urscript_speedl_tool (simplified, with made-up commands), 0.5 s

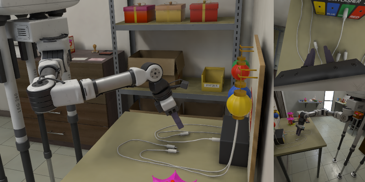R 130 476 955, 43 90 3, 7 0 -100, 30. Base. Camera 1341, -2 34 94, 100 5 0

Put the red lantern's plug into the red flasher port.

speedl(in_tool([-0.012, -0.033, 0.079, 0.05, 0.00, -0.10]), a=5)
rq_move(204)
set_base([0.000, 0.000, 0.000])
